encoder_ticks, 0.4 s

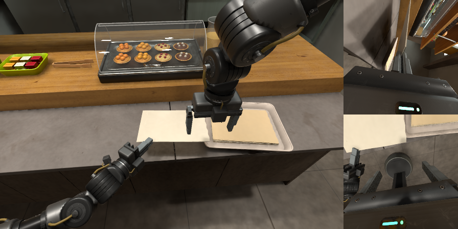R joints 136 10 -138 123 -36 21 -166, 435 -141 235, 0 0 -100, 0 -100 0, 110. L joints 22 34 -71 117 26 -24 -57, 498 47 90, 77 -62 -13, 15 -1 99, 2. Torso joints 764. Camera 129 -6 635, 67 -6 -74, -8 -100 0
3594,2159,477,3452,1633,2282,155,110,2298,2439,1236,3375,2341,1780,1401,2,764

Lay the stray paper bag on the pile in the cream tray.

3593,2160,477,3452,1633,2281,155,110,2336,2263,1213,3280,2344,1708,1357,0,765
